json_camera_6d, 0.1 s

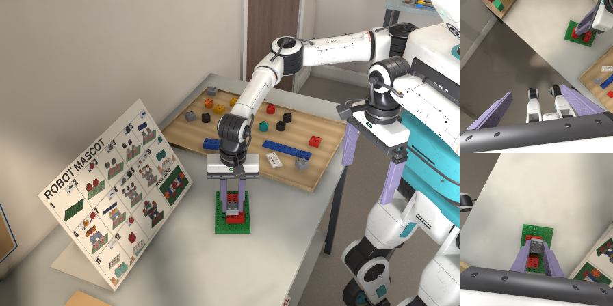R 7 143 1328, 0 78 63, -100 0 -1, 30. L 299 56 1085, 0 78 63, -42 -57 71, 128. Base. Camera 1001, 0 -78 -63
{"right": {"position": [0.007, 0.143, 1.328], "rotation": [0.010, 0.628, -0.778, -1.000, 0.004, -0.009], "gripper": 0.030}, "left": {"position": [0.299, 0.056, 1.085], "rotation": [-0.907, 0.266, -0.325, -0.420, -0.568, 0.708], "gripper": 0.128}, "base": [0.000, 0.000, 0.000]}

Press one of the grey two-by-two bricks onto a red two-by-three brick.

{"right": {"position": [0.007, 0.145, 1.331], "rotation": [0.009, 0.628, -0.778, -1.000, 0.004, -0.009], "gripper": 0.021}, "left": {"position": [0.299, 0.056, 1.085], "rotation": [-0.908, 0.266, -0.325, -0.420, -0.568, 0.708], "gripper": 0.128}, "base": [0.000, 0.000, 0.000]}
